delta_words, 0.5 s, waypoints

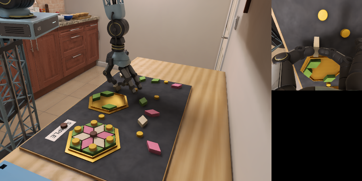R -69 432 899, 0 100 -1, 89 0 -46, 9, tips 0 -18 158, 30 111 167, 0 14 160, -30 111 168. Camera 478, 2 46 89, 100 -5 0

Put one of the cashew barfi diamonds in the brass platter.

R left 5 down 1 away 3 open 16t500493500i500510492m500509500r500511492
